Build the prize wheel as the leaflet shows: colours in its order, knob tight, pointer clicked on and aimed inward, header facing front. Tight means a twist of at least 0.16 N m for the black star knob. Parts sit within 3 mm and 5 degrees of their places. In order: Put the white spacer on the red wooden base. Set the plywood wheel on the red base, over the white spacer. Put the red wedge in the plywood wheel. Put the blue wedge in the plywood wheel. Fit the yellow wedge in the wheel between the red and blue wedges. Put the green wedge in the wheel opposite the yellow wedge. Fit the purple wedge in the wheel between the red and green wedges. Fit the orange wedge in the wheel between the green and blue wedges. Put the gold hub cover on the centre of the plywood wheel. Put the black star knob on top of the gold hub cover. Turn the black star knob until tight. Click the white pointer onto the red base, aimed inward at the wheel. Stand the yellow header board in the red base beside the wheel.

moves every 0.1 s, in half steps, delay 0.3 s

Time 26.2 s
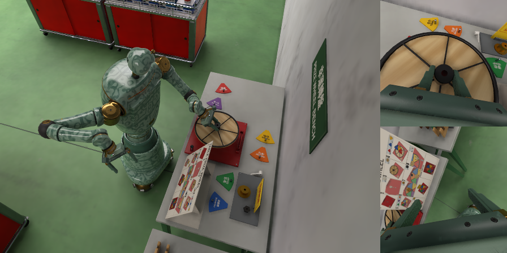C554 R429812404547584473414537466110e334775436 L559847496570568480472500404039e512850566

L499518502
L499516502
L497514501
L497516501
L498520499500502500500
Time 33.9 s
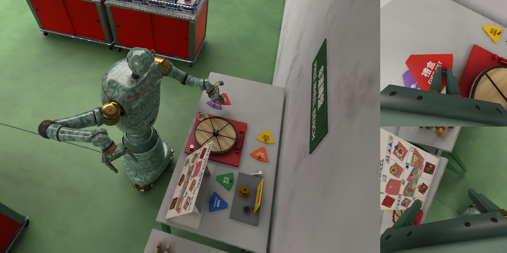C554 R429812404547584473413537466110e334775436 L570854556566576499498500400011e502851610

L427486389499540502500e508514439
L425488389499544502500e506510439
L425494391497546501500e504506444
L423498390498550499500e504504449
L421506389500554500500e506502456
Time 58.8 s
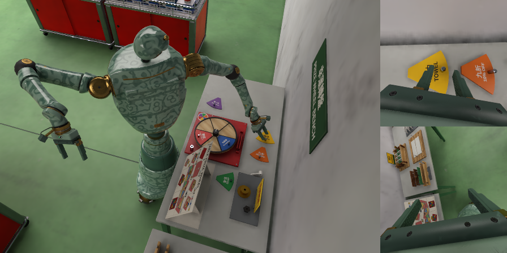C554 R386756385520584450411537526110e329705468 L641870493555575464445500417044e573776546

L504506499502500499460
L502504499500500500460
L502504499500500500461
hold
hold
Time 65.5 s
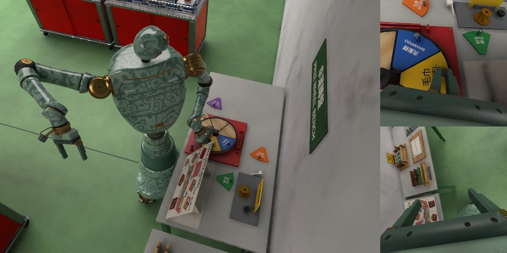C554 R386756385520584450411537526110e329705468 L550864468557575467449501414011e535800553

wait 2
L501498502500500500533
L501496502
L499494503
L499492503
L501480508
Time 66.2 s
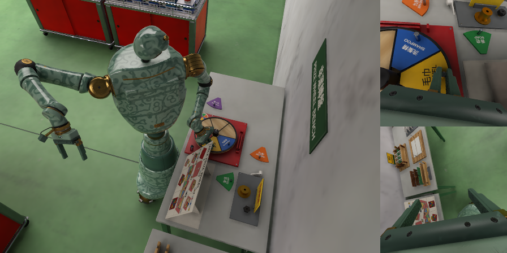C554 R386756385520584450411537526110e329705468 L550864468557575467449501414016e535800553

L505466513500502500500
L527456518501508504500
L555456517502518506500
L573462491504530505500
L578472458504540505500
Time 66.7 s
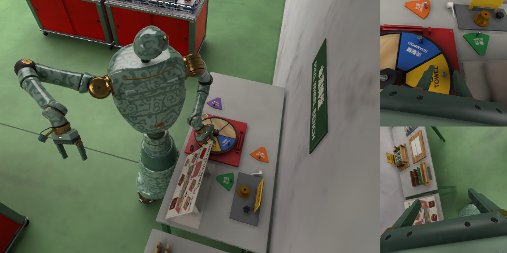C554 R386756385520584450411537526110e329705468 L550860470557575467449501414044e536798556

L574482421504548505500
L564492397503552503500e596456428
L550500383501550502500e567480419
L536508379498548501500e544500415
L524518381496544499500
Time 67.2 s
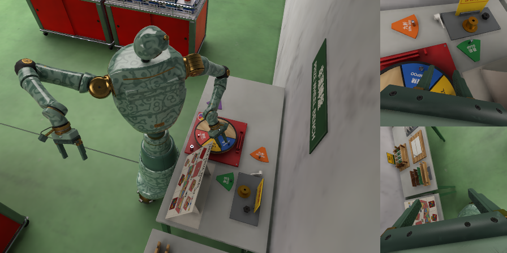C554 R386756385520584450411537526110e329705468 L567851463541579455426500433044e563783553

L511528390493538498500
L498538416493526498500
L491542444493516498500
L491528474496508499500
L493512492
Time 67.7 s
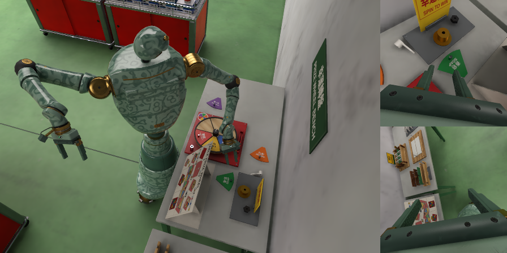C554 R386756385520584450411537526110e329705468 L577855432520578440405500468044e574783531

hold
hold
hold
hold
hold
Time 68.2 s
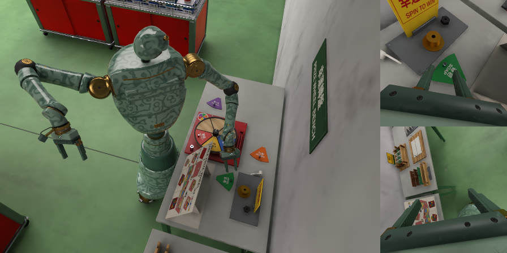C554 R386756385520584450411537526110e329705468 L576860425516576437403500475044e572787525

L497502499
hold
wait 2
L501512491
L502526480
L503536471
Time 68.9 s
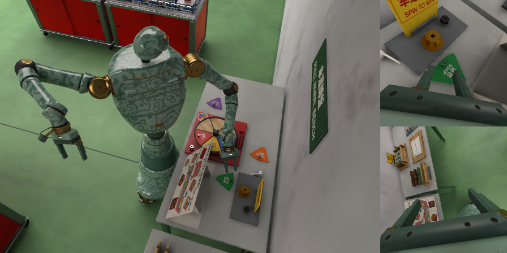C554 R386756385520584450411537526110e329705468 L575861425516576437403500475044e571787524

R500500500 L504538469498502501500
L505536471
L505532477499500498500
L504528482
L504522486
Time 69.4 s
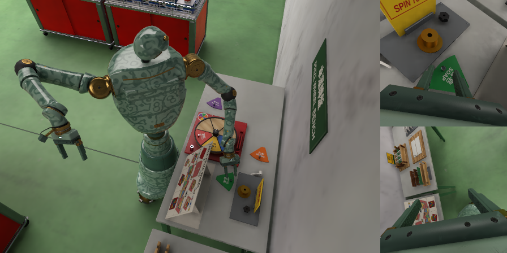C554 R386756385520584450411537526110e329705468 L576869418515575436403499476044e568791518

L503512490
L501508497500500500460
L501504497500500500460
L501502497500500500471
hold
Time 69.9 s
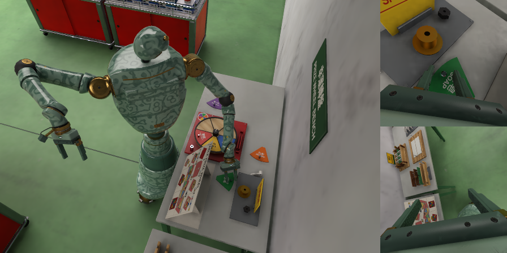C554 R386756385520584450411537526110e329705468 L577875414516575436403500476043e565794510

hold
L503472508500498500500
L507442519500494500500e519484542
L518422545501482502500e522478569
L525420572501470502500
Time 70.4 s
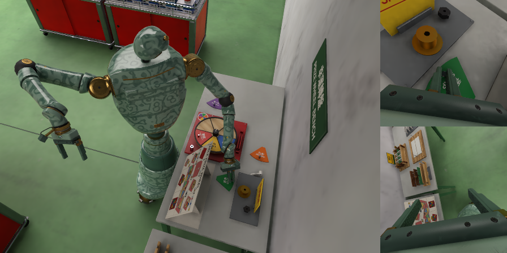C554 R386756385520584450411537526110e329705468 L577875414516575436403500476011e565794510

L529428596500458500500
L532440612499450498500
L533456620499442498500e477490593
L529468625500438500500e464496587
L524480629500438500500e456498581
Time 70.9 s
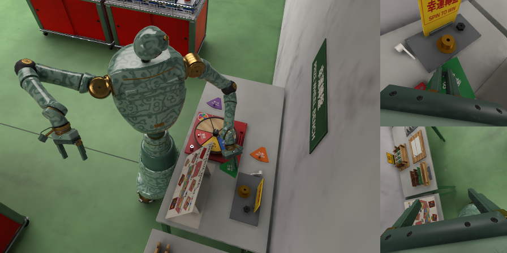C554 R386756385520584450411537525110e329705468 L583856431531576442412499453011e569789528

L519486633500438500500e449500577
L514492637502438499500e439504574
L505498636502440499500
L497504637502442499500
L488508636502444499500
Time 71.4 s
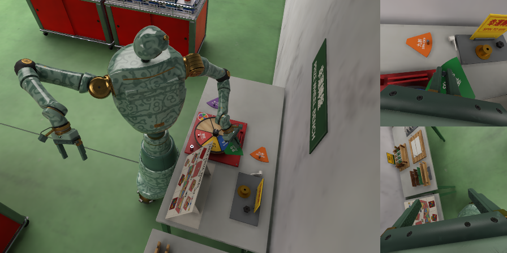C554 R386756385520584450411537526110e329705468 L589849465556576466449499414011e561786551

L475512636502448499500
L465516631502452499500
L452522625502458499500
L442526613500464500500
L437528594500472500500
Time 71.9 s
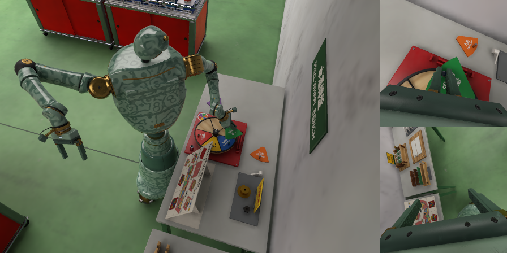C554 R386756385520584450411537526110e329705468 L586850501565576497496499400011e542785568

L437530575502480499500
L446532551502488499500
L459530529
L477518512
hold
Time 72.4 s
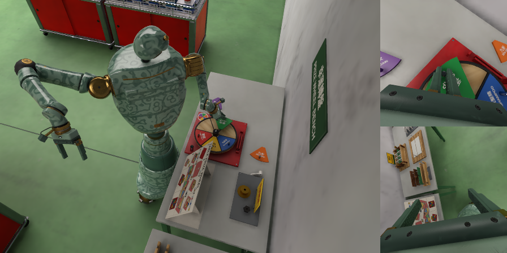C554 R386756385520584450411537526110e329705468 L571857526564575514522500402011e522780579

hold
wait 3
L502498499
hold
hold
hold
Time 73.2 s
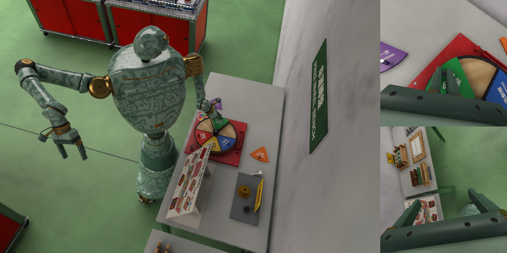C554 R386756385520584450411537526110e329705468 L567860528564575515523500403011e518780579

L500504494
L500510487499502498500
L501512491
L501512497
L500510500
L500508500
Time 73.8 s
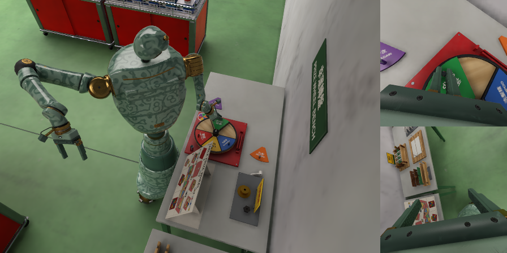C554 R386756385520584450411537526110e329705468 L567862526565575514522500402011e518781578

L498508501
L498508501
hold
hold
hold
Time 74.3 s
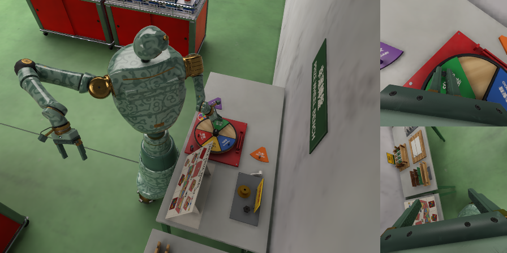C554 R386756385520584450411537526110e329705468 L567864526566574514522498403011e518782577

L498488501
L498474501
L500476500
hold
hold
hold
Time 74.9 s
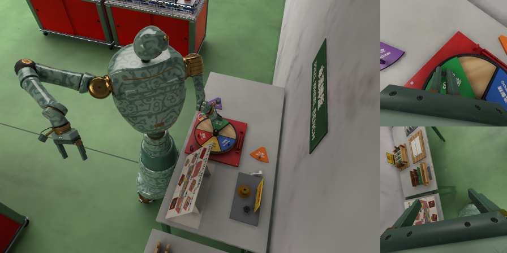C554 R386756385520584450411537526110e329705468 L567861526565575514522499402011e518781578

L502504499
L502510499500502500500
L501512502
L500512500
L500510500
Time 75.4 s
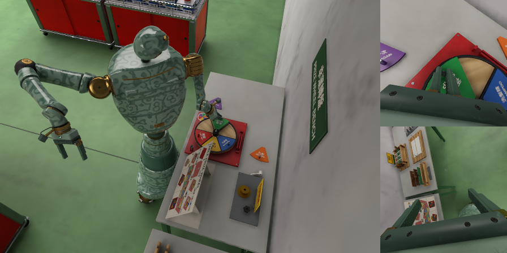C554 R386756385520584450411537526110e329705468 L567861526565575514522500402011e517781578

L500510500
L500508500
hold
L498502501500498500500
L496500501
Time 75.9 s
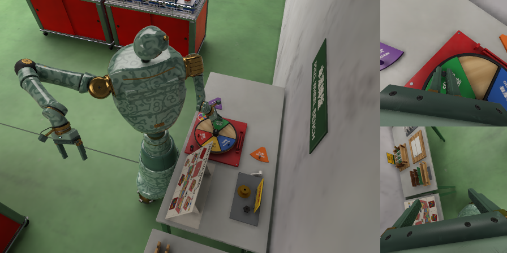C554 R386756385520584450411537526110e329705468 L567864527565575514521500402011e518782578

L496500501500498500500
L498500501500498500500
hold
hold
L500498500500500500533
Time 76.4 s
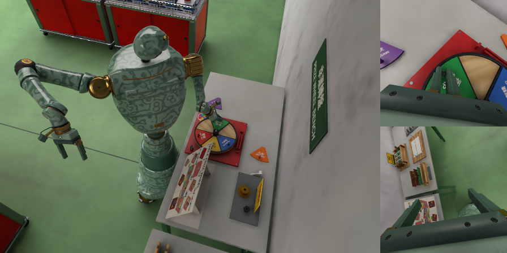C554 R386756385520584450411537526110e329705468 L567864527565575515522500403011e518783577

L500496500
L500494500
L500490500
L498480501499498504500
L499468504498492511500
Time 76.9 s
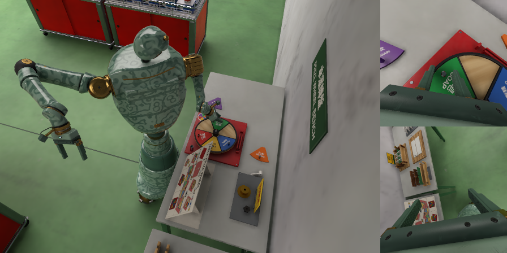C554 R386756385520584450411537526110e329705468 L566864527564575515523500403044e517783577

L507466519492472526500
L513470536486452539500
L510474547480434539500
L501476557480420528500
L485484571493414511500
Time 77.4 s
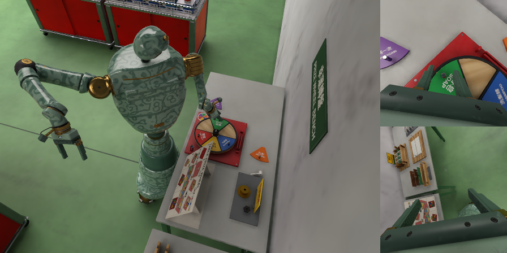C554 R386756385520584450411537526110e329705468 L567858529555581518532500405044e517780579

L470492585509414497500
L458506587527428486500
L452522580540444482500
L458534563540466486500
L470538542529482492500
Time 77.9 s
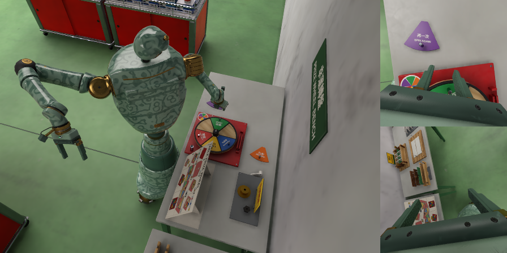C554 R386756385520584450411537526110e329705468 L565853546521591535586500449044e506783577

L484526522518492496500
L496510508
hold
L500500500
hold
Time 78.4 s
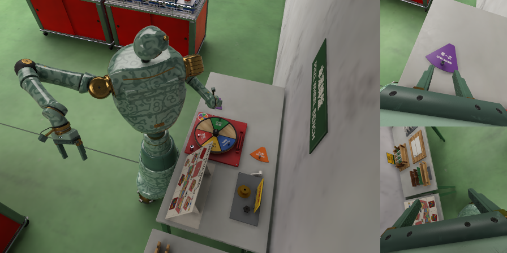C554 R386756385520584450411537526110e329705468 L556860560515576563597500477044e497790569

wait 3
L500500500
hold
hold
L502514512
L505528521499500498500
L506536530
L507540532
L508538529500502500500
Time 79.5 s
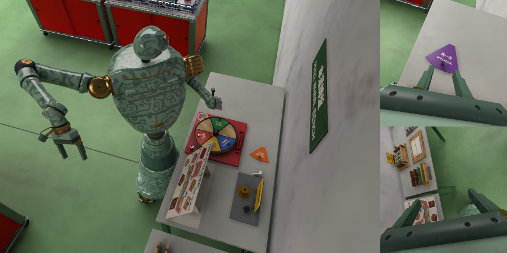C554 R386756385520584450411537526110e329705468 L556862561515576564597500477044e498790569

L506534523
L504526518
L503522514
L501514510
L502508506500500500460
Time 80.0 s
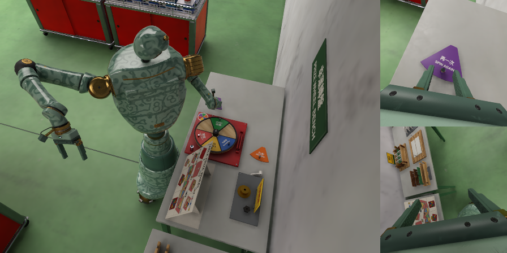C554 R386756385520584450411537526110e329705468 L558872569516575564597500476044e503789571

L501504502500500500460
L501502502500500500461
hold
hold
L500502500
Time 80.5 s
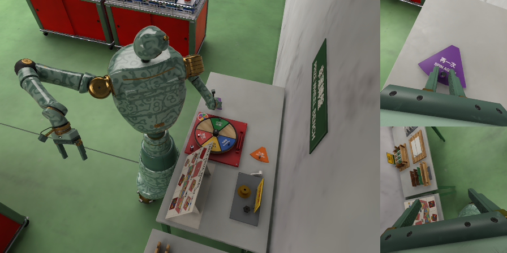C554 R386756385520584450411537526110e329705468 L558875571516575564597500476011e505789572

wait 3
L506478494
L512452485
L513436464
L509432440500504500500e485512486
L496432417500512500500e478516478
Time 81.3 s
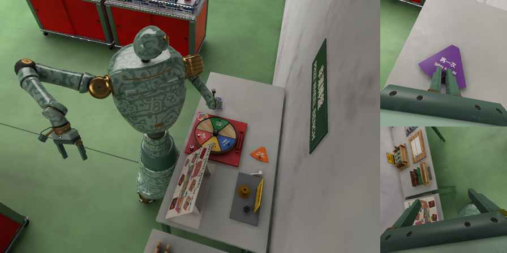C554 R386756385520584450411537526110e329705468 L559872570516576564597500476011e505789572

L479440404502524499500e471514476
L465450400502540499500e477500493
L459458402500558500500
L459470413500572500500
L459482425500580500500
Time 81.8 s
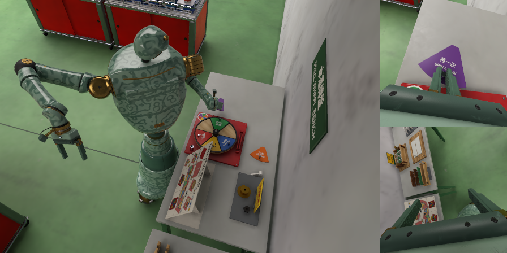C554 R386756385520584450410537526110e329705468 L558856551524576561593500464011e499791568

L461490437500584500500
L465496449498584501500
L468502456499584503500e618454529
L470508462501584502500
L472514469501584502500
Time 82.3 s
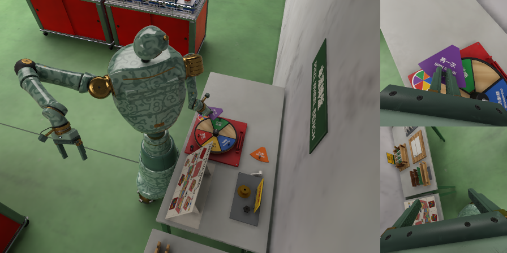C554 R386756385520584450411537526110e329705468 L548850530558575532549499413011e507782578

L472518476500582500500
L474522481500576500500
L478528486501564502500
L483534493501548502500
L489536500500532500500
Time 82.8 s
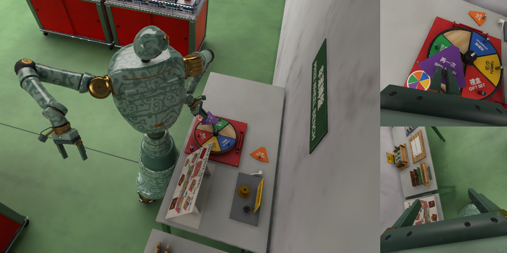C554 R386756385520584450411537526110e329705468 L540853521565575484476500403011e536772580

L494524500500516500500
hold
hold
hold
L502500495500502500500
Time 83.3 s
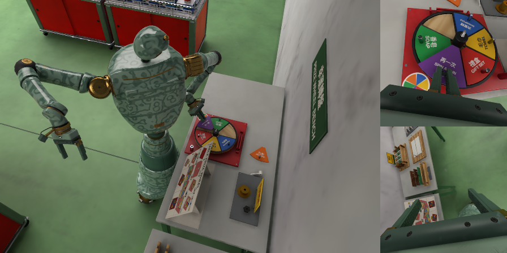C554 R386756385520584450411537526110e329705468 L537860520556575465447500415011e548772575

L505500490
L505504490
L502508493
L499512498
L500512500
L500510500
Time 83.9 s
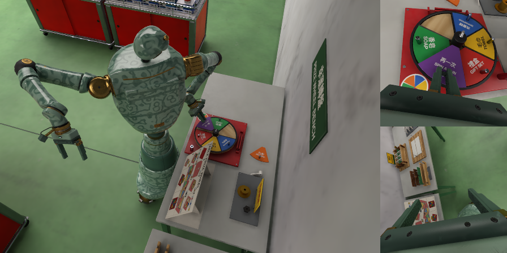C554 R386756385520584450411537526110e329705468 L538861518556575465446500416011e548772575

L500508500501500502500
L500508500
hold
L498502501
L497500499500498500500
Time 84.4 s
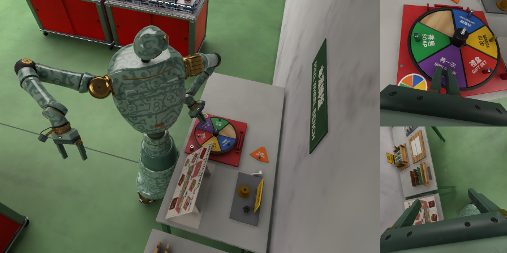C554 R386756385520584450411537526110e329705468 L538864518555576465446500416011e547774574

hold
hold
hold
L500498500500500500533
L500496500
